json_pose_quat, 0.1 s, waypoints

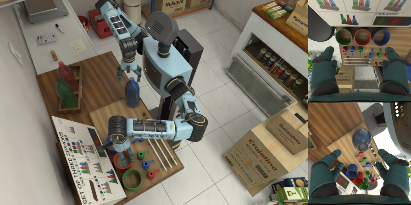R 256 -1 298, 1 1 -100, -86 50 0, 83, tips 18 -50 131, 19 49 131, -19 49 131, -19 -49 131. L 465 348 289, 0 0 -100, 0 -100 0, 112, tips 19 66 131, 19 -66 131, -19 -66 131, -19 66 131. Base. Camera 544 660 1165, -31 -44 -84, -87 49 7
{"right": {"position": [0.256, -0.001, 0.298], "rotation": [0.007, -0.499, 0.867, 0.003], "gripper": 0.083, "thumb": [0.018, -0.050, 0.131], "index": [0.019, 0.049, 0.131], "middle": [-0.019, 0.049, 0.131], "ring": [-0.019, -0.049, 0.131]}, "left": {"position": [0.465, 0.348, 0.289], "rotation": [0.001, 1.000, 0.001, -0.001], "gripper": 0.112, "thumb": [0.019, 0.066, 0.131], "index": [0.019, -0.066, 0.131], "middle": [-0.019, -0.066, 0.131], "ring": [-0.019, 0.066, 0.131]}, "base": [0.000, 0.000, 0.000]}

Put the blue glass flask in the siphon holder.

{"right": {"position": [0.239, -0.012, 0.292], "rotation": [0.000, -0.498, 0.867, 0.001], "thumb": [0.018, -0.049, 0.131], "middle": [-0.019, 0.050, 0.131], "ring": [-0.019, -0.050, 0.131]}, "left": {"position": [0.465, 0.348, 0.290], "rotation": [0.000, 1.000, 0.001, -0.001]}}
